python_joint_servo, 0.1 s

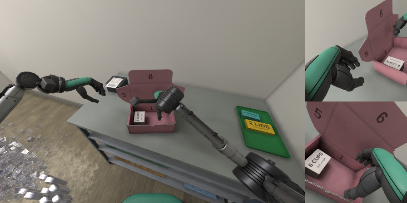R joints 35 19 -47 120 4 -95 48, 467 -25 138, 12 1 -99, 99 5 12, 84, tips 15 -3 124, 21 96 125, 4 97 126, -13 97 122, -27 94 107. L joints 17 55 -3 108 89 -62 -10, 493 246 191, 4 -42 -91, -84 47 -26, 28, tips 15 -25 125, 21 -68 125, 4 -69 126, -12 -69 122, -27 -71 109. Torso joints 295. Base. Head 0 40. Camera 117 0 533, 71 1 -70, 1 -100 0
right.servo_j([0.615, 0.336, -0.816, 2.093, 0.077, -1.666, 0.839])
right.gripper.move(0.084)
right.move_thumb(0.015, -0.003, 0.124)
right.move_index(0.021, 0.096, 0.125)
right.move_middle(0.004, 0.097, 0.126)
right.move_ring(-0.013, 0.097, 0.122)
right.move_little(-0.027, 0.094, 0.107)
left.servo_j([0.301, 0.960, -0.059, 1.881, 1.546, -1.085, -0.166])
left.gripper.move(0.028)
left.move_thumb(0.015, -0.025, 0.125)
left.move_index(0.021, -0.068, 0.125)
left.move_middle(0.004, -0.069, 0.126)
left.move_ring(-0.012, -0.069, 0.122)
left.move_little(-0.027, -0.071, 0.109)
torso.move(0.295)
base.move(0.000, 0.000, 0.000)
head.move(0.006, 0.704)

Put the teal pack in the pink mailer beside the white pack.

right.servo_j([0.535, 0.498, -0.694, 2.204, 0.184, -1.622, 0.795])
right.move_little(-0.028, 0.097, 0.106)
left.servo_j([0.302, 0.960, -0.060, 1.881, 1.544, -1.084, -0.166])
left.move_middle(0.004, -0.069, 0.125)
left.move_little(-0.027, -0.070, 0.109)
head.move(0.009, 0.704)
